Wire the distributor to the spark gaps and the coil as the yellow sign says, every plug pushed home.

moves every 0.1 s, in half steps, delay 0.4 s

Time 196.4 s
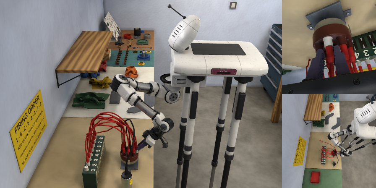C529 R496773575436575514478500402020e470696622

R512486552520448443515
R494488566523450448500
R481492576526448455500
R465496584525446465500
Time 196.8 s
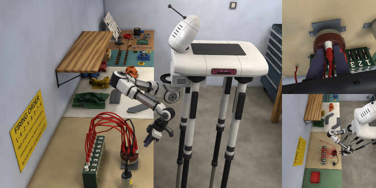C529 R505768576453588498508503400020e466696633

R452498587521442472500e504538616
R437500589515442481500e521508623
R427502587511440488500e535480626
R420506583508440492500e543476618
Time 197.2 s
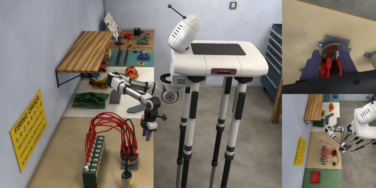C529 R505766588487599502545508411035e458710658

R415508578506440493500e546486604
R410510572506440493500e546488590
R407514568506438493500e543488575
R402516564507438496500e536494554
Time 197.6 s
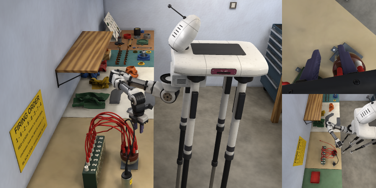C529 R494766606499599511577508436035e461714683

R399518559509440496500e531486543
R396520555509440498500e524488529
R392522552511440499500e515498522
R389526547510442500500e505514512
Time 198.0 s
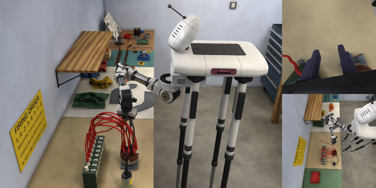C529 R476768621500599515596504473035e470711702

R384530545512444503500e500518506
R383532541511444505500e498516501
R381534539511444507500e496520501
R382538535511444507500e494518499
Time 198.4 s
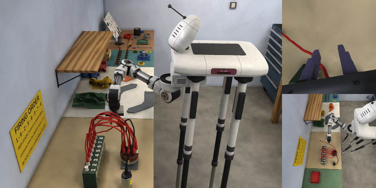C529 R455771632496598520599502513035e475710709

R385544531510444509500
R402546523510448511500e494534500
R422546514509452513500
R454540503507462512500
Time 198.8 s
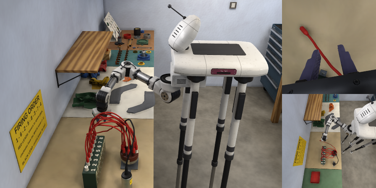C529 R435777640488596524589500545035e475714710

R478532497506472510500
R496518493503484505500
hold
hold
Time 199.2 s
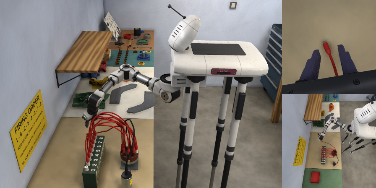C529 R414785647475594524567499574035e474719710

hold
hold
hold
R500502498
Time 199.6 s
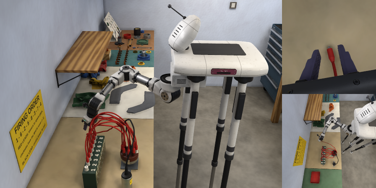C529 R410791647466591522554499584035e474721711

hold
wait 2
R500518500501494504500
R500538498502490507491
R503556497502488507500
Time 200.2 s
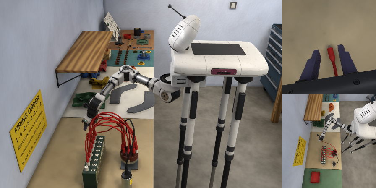C529 R410791647466591522554500584035e474721711

R505558495502490507500
R510548494
R510532494
hold
hold
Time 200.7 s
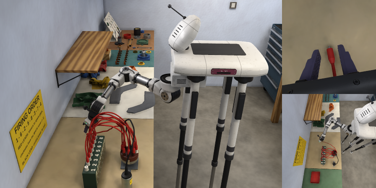C529 R410796646463590522550500586035e474725711

R500502500
R500502500500498500474
hold
R498502500500500500500
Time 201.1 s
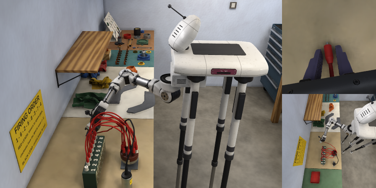C529 R412804645460589521547501588026e474729711

hold
hold
hold
R505482497
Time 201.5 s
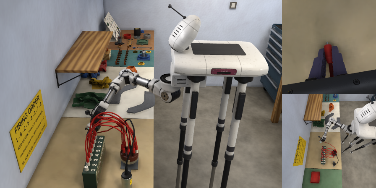C529 R412804645459589521546501589013e474729711

R512458493499500498500e503472503
R517432480495500488500e502462500
R519420466491500479500e495462488
R512418443486502472500e482472471
R504422427483502469500e472482456
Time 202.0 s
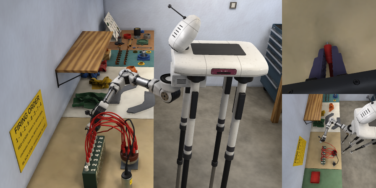C529 R412804645460589521547501588013e474728711

R497430413480502464500e462492439
R492440407480502464500e458500430
R490452401480502464500e456506419
R489458396480502466500e456512411
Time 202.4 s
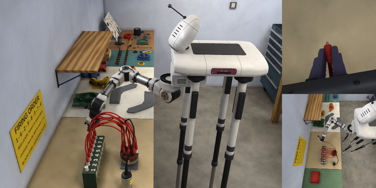C529 R415789639470594516547500588013e473721709

R490462392480502466500e461512406
R491464388479504468500e467512401
R493470385479506470500e470514396
R496474384480506472500e478514396
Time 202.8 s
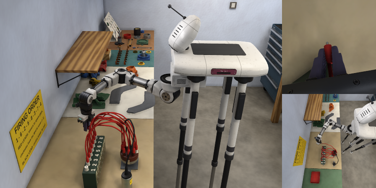C529 R414776620495600503549500587013e465721695

R500480383481508477500e484512399
R504486386482508479500e492514401
R509490399484508482500e496512417
R510494420487506486500
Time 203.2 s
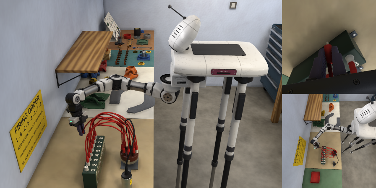C529 R412770601515598490551501586013e458723675

R508494444492506492500
R505498462495504497500
R503500480
hold
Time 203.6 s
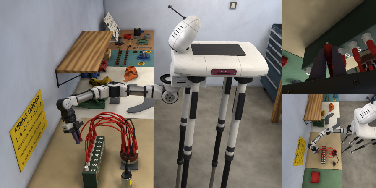C529 R413766576531592476556503583013e456726655

hold
hold
R500500502500500498500
hold
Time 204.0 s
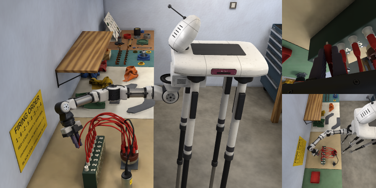C529 R414765567534589471558505581013e456727649

hold
hold
B506504500
B514508500
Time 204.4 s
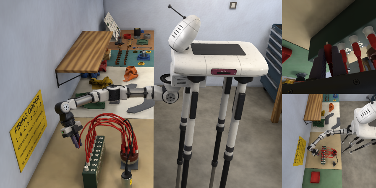C529 R414765567534589471558505581013e456727649

R499504498 B518510500
B512506500
hold
hold
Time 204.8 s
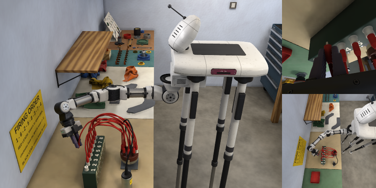C529 R414765567534589470558505581013e455727648

hold
hold
hold
hold
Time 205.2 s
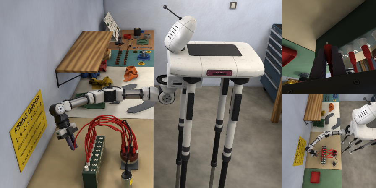C529 R409766564535589471558504581013e450727646

R509488488500500498500
R515480471500500494500
R527482443498500491500
R537494418495500488500
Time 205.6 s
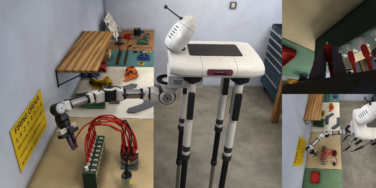C529 R409766564535589471558504581013e450727646

R540506397489506487500
R538510390485510486500
R546504398485510486500
R557498419489502487500
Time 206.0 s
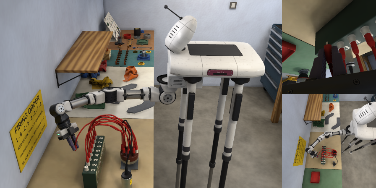C529 R413763557538587470558503581013e451726641

R554496464495490488500
R543498502501482488500e502498492
R527508517502484490500e500496500
R514516510501492494500
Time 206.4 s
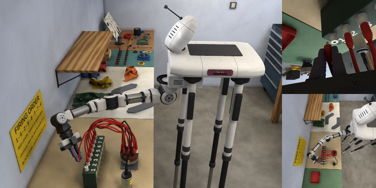C529 R420764538544581461562504578013e454730628

R506516501
hold
R500502500
hold
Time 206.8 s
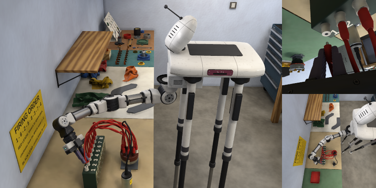C529 R429764535553577464555501583013e455731626

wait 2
R500506498502500500500
R499512498504500501500
R499514498506500501500
R499512498
R500510498
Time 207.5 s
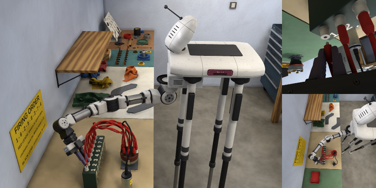C529 R430766536554576464555500584013e455732626

R500512500
R500516500501500502500
R500522498
R500530498
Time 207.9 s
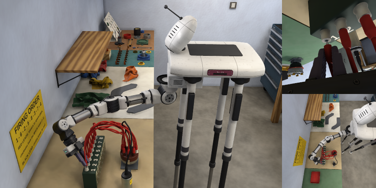C529 R429768535554577467554498584013e455733624

R500540498503500503500
R500548498
R500554498
R500554498
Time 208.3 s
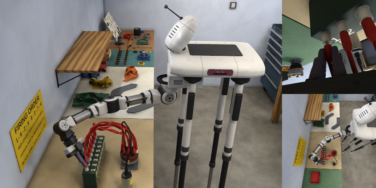C529 R429769535553578466554499584013e455733624

hold
hold
R500526498504500499500
R500508498505500497510
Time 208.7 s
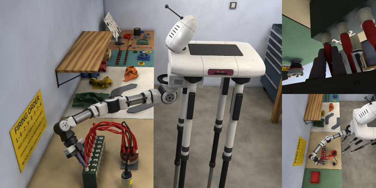C529 R429771535553578466554501584013e455735624

R500504498502500499507
hold
hold
R498498501
R483486512
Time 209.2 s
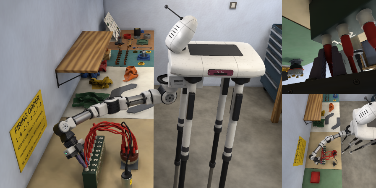C529 R429771535554577466554499584013e455735624

R465476526500500500504
R447472555501506504500e488474532
R442478585500512508516e474482580
R442484619500518510500e468496636
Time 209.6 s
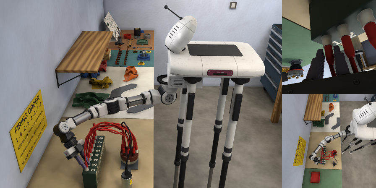C529 R429771535553578467554499584020e455735624

R451490640499518512500
R462492653501516513500
R478488657502512509500e505508656
R497480662503504505500e517500646
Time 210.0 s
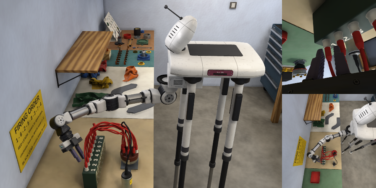C529 R420767545550579465557500582020e453731630

R515474662502496500500e525494634
R537468658503490497500e535496626
R556462650502488492500e543502618
R578452635500486492500e550484615
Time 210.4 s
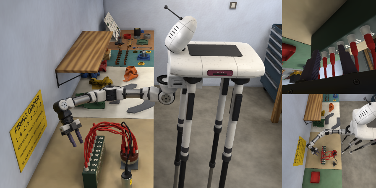C529 R413765570540582460565505576036e450733662

R594446618499484489500
R603444591499484487500
R597444565499486485500
R570454548
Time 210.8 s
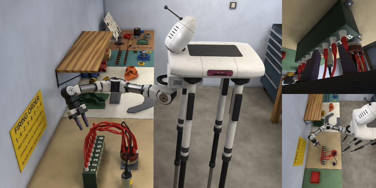C529 R419759606542583463563503577036e457733689

R541466541500494494500
R518482527
Re510464511
R500500500500500498500e508466508
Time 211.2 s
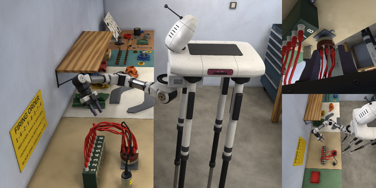C529 R435749624549580465557501582036e467731707

hold
hold
hold
hold
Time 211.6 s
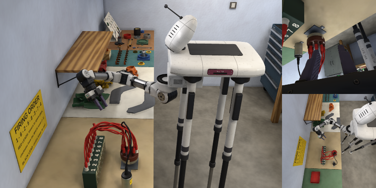C529 R443743631553578467554499584036e470731711

hold
hold
R498500500
hold
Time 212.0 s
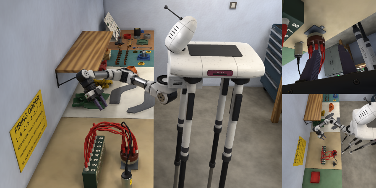C529 R443743631553578467554499584036e471727712

hold
hold
hold
hold
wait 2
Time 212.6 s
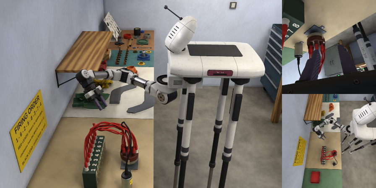C529 R443743631553578467554498584036e471727712

hold
hold
hold
hold
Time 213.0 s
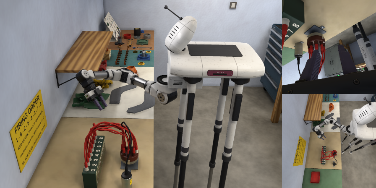C529 R443743631553578467554498584036e471727712

hold
hold
hold
hold
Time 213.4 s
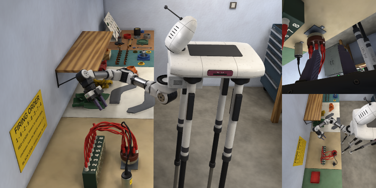C529 R443743631553578467554498584036e471727712

done
